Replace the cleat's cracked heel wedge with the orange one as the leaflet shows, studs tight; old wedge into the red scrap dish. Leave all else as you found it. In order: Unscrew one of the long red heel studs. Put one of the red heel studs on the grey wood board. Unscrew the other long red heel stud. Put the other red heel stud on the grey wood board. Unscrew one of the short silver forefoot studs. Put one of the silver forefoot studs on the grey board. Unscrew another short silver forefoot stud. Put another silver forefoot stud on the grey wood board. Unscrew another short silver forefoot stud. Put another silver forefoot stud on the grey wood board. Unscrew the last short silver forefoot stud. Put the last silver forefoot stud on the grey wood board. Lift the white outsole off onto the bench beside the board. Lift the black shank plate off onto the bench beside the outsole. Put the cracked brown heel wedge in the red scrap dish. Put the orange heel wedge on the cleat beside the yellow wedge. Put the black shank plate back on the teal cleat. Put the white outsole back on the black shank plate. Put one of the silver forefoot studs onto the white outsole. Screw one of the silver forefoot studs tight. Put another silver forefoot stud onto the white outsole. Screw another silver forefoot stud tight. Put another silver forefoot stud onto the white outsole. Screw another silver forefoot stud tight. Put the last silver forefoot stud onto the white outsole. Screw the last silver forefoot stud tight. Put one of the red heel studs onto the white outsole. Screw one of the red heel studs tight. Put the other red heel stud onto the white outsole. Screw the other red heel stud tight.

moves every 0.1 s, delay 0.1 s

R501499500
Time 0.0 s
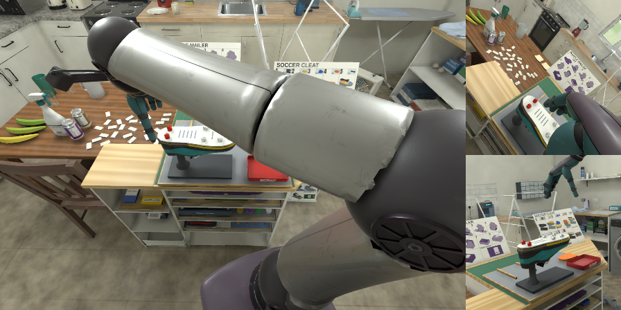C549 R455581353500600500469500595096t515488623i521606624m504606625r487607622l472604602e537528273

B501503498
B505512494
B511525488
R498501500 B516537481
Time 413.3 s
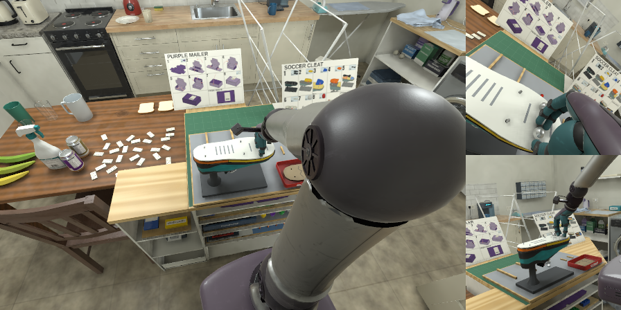C549 R528634378500600499495501600022t515528625i524565625m506565625r490540566l478539560e531528281

R500499500500469500500
R501499500500462501500
R501499500500455501500e520504524
R500498501501447501500
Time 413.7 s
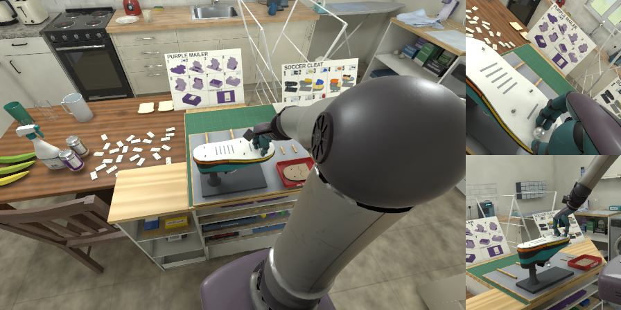C549 R529634378501600499463501593022t515528625i524565625m506565625r490540566l478539560e534529284

R500498501501439501500
R501499500501433501500
R502500499500430501500e536519550
R502500499500430501500
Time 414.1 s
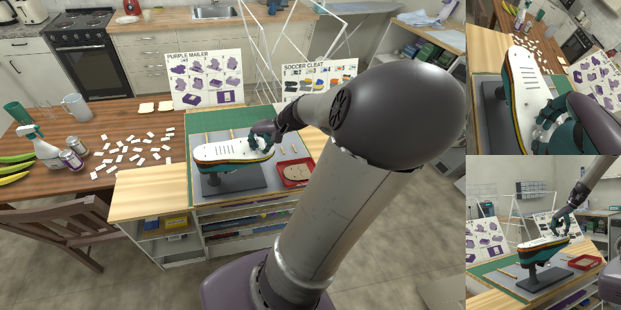C549 R528633378501600500415501552022t515528625i524565625m506565625r490540566l478539560e543531295

R502500498499430500500
R502500498499429500500
R502501499499429499500
R502501499499429499500
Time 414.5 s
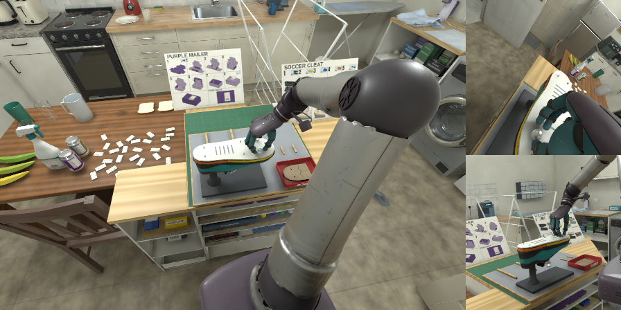C549 R528633378500600501403500476022t515528625i524565625m506565625r490540566l478539560e552539311

R501501499499432499500
R501500499499449499500
hold
hold
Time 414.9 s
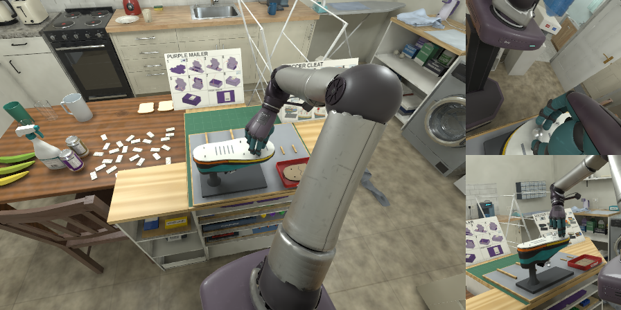C549 R528633378499600500444500417022t515528625i524565625m506565625r490540566l478539560e553546323

R500500499500496499500
hold
hold
Rt500506500i500495500m500495500
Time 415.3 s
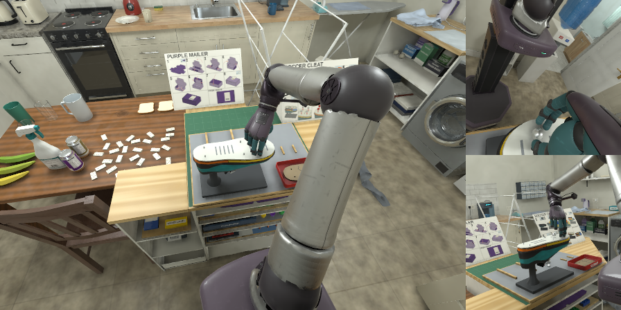C549 R528633378500600500453500412022t515528625i524565625m506565625r490540566l478539560e552547325

R500501499
Rt500506500i500495500m500495500
Rt500501500i500495500m500495500
Ri500495500m500495500
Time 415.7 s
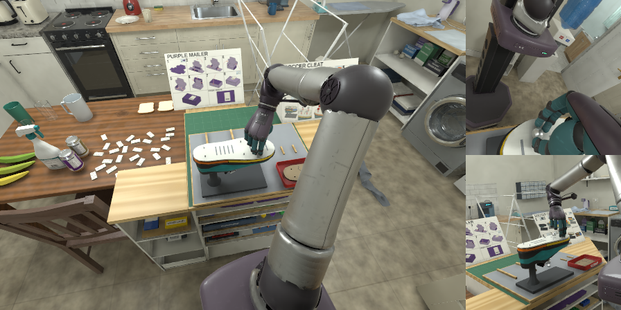C549 R528634378500600500453500412014t515532625i524561625m506560625r490540566l478539560e552547325

R500500499500502500500t500504499i500499500m500499500
R500500499500507500500t501509498i499499499m500499499l501500499
R501500499500515500500t501514496i499497498m500498498r500500497l501500497
R501500499500532500500t501515495i499494497m500495497
